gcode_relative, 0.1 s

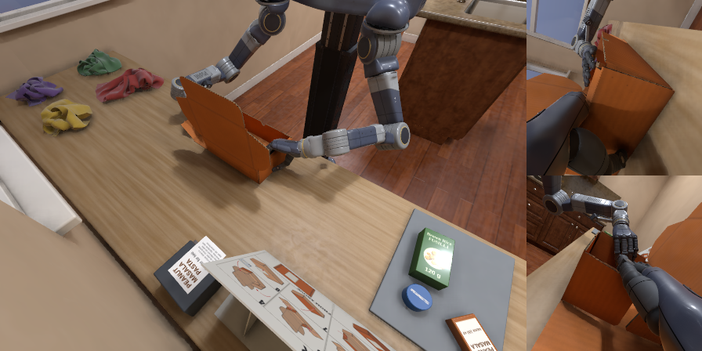R 467 -145 16, -7 51 -86, 12 86 50, 26, tips 49 105 74, 26 139 102, 4 154 102, -17 145 98, -40 123 85. L 503 101 26, 48 -30 -82, 15 95 -26, 15, tips 14 -28 123, 21 -58 124, 4 -58 124, -12 -62 121, -28 -59 110. Base. Camera 922 412 638, -47 -39 -79, -61 79 -2

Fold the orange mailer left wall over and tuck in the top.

T1 G91 G1 X0.0 Y0.0 Z0.0 A0.0 B0.0 C0.0 S27.3
T2 G91 G1 X-0.6 Y-0.2 Z-1.5 A0.0 B0.0 C0.0 S0.0
T2 M100 (thumb) 0.0 -2.7 -0.2
T2 M100 (middle) 0.0 -0.4 1.5
M100 (base) 0.2 0.2 0.0
